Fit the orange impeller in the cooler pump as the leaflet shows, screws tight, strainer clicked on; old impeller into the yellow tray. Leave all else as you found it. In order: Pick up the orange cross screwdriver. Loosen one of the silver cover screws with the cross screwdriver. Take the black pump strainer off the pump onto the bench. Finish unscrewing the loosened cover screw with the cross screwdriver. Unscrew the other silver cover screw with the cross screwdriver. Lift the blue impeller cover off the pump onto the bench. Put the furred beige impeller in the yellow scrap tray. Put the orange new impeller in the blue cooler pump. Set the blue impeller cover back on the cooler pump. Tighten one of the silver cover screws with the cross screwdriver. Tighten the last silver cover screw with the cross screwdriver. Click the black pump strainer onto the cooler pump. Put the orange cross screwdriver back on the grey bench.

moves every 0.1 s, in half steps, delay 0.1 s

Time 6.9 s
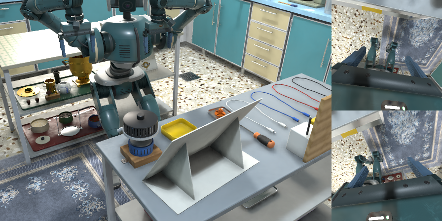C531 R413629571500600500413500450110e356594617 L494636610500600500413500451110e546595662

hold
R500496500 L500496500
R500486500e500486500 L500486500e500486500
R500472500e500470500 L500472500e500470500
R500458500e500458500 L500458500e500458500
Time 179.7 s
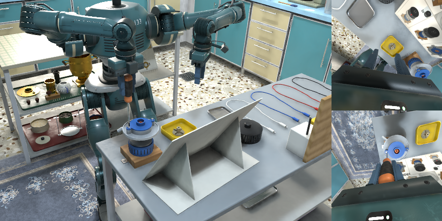C531 R469635499500600500562500579029e395579514 L537645550499600500462499408047e577593613

R497500497500380500500e497518492
R499500496500380500500
R500500497500380500500
R500500497500380500500e499516493
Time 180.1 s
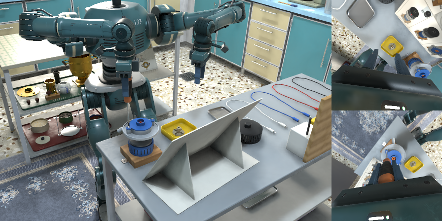C531 R468635499500600500490500600029e394582512 L537645550499600500462499408047e577593613

R500500497500380500500
R501500496500380500500
R501500496500382500500
R503500497500382500500e504512496
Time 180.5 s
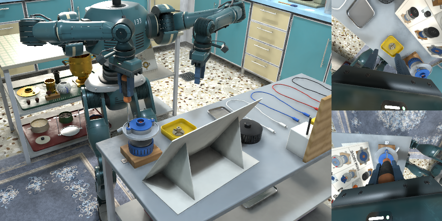C531 R469635498500600500417500556029e394586511 L537645550500600500462499408047e577592613

R504500499500380500500
R506500500500380500500
R503500500500380500500
R503500500500388500500e506510497
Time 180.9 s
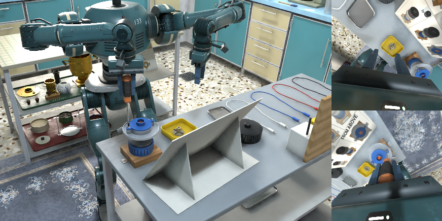C531 R469635497501600500404501474029e395590510 L537645550499600500462500408047e577593613

R501506501500428500500
R501512501499480501500
R499510499499544501500
R496508499501592501500
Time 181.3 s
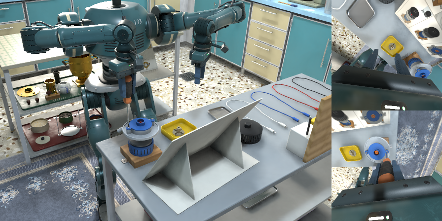C531 R470635498501600499429500429029e396592509 L537645550499600500462499408047e577593613

R496508499500616500500
R496508501500622500500e493486504
R496508501501622501500e494484506
R496508501503622500500e494484506
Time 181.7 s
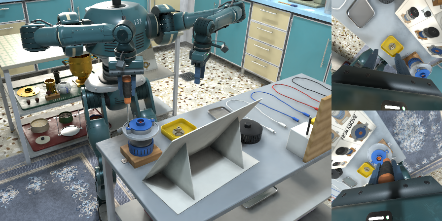C531 R469635497500600499400500496029e395589510 L537645550500600500462499408047e577593613

R497508503503622500500
R497508506500622500500
R499508507501622501500
R500508506503622500500
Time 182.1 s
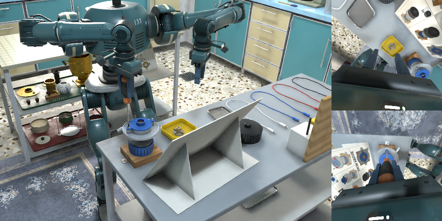C531 R468636498500600499441501581029e394585511 L537645550500600500462499408047e577593613

R500508506503620500500e499482507
R500508506501620499500e500480508
R503508506501622499500e500480508
R504508504503622500500e504482507
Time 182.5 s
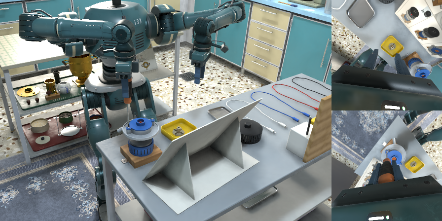C531 R468636499500600499523501597029e394581513 L537645550500600500462499408047e577593613

R506508503503622500500e506482509
R506508503501622499500e506482509
R506508503501622499500e504482510
R507508501501622499500e506480511
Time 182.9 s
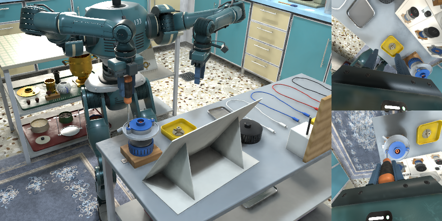C531 R469636499499600499589501545029e396576515 L537645550500600500462499408047e577593613

R506508500501622499500e507480510
R506508500501622499500e507480510
R504508499500622497500e507478513
R506508497500614497500
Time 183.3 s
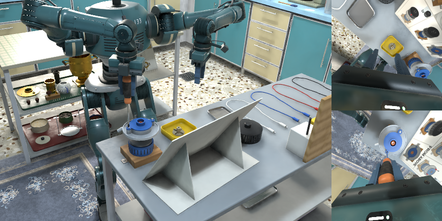C531 R470636499499600499596500471029e397573517 L537645550500600500462499408047e577592613

R503508497501574499500
hold
hold
hold
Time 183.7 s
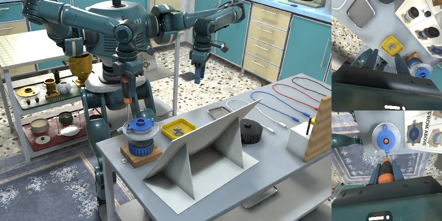C531 R470636499499600500568500426029e398570519 L537645550500600500462499408047e577593613

hold
R503500500
R503494500501494499500
R501494501500454497500
R499496504500408497500
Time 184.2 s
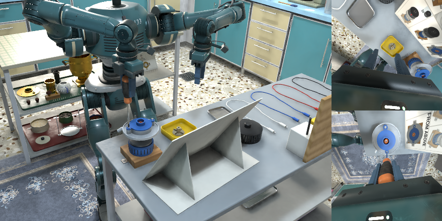C531 R470635499500600500577500436029e398570519 L537645550499600500462500408047e577593613

R497500503500386500500
R496500501500382500500e493520487
R497500500500380500500
R496500501499380499500
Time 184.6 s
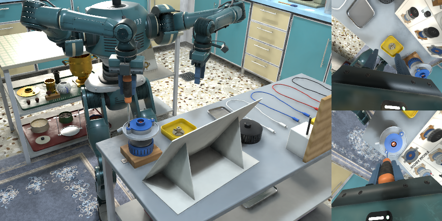C531 R470635499500600500600500504029e396574516 L537645550499600500462499408047e577593613

R496500499500380500500
R496500499500380500500
R499500499500382500500e496518493
R499500499500382500500
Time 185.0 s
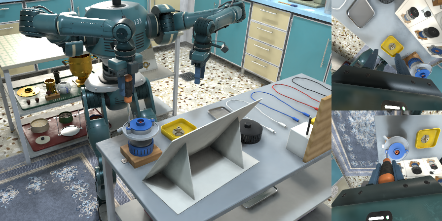C531 R469635499500600500553500585029e394580513 L537645550499600500462500408047e577593613

R497500497500380500500
R497500497500380500500
R499500496500380500500e497514494
R500500497500380500500
